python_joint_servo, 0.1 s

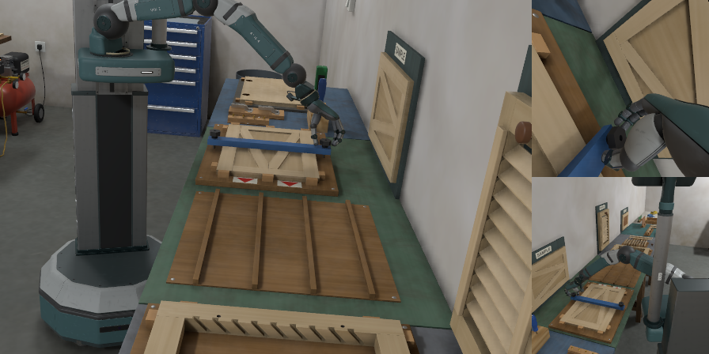R joints -60 67 64 9 -28, 431 647 55, 30 -4 -95, 13 99 0, 45, tips 15 17 124, 23 77 126, 6 77 125. Torso joints 692. Base. Camera 2093 -125 643, -88 31 -37, 30 95 8
arm.servo_j([-1.053, 1.163, 1.110, 0.159, -0.486])
arm.gripper.move(0.045)
arm.move_thumb(0.015, 0.017, 0.124)
arm.move_index(0.023, 0.077, 0.126)
arm.move_middle(0.006, 0.077, 0.125)
torso.move(0.692)
base.move(0.000, 0.000, 0.000)

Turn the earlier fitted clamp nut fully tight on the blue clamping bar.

arm.gripper.move(0.043)
arm.move_thumb(0.015, 0.020, 0.124)
arm.move_index(0.024, 0.073, 0.126)
arm.move_middle(0.006, 0.074, 0.125)
base.move(0.000, 0.000, -0.001)
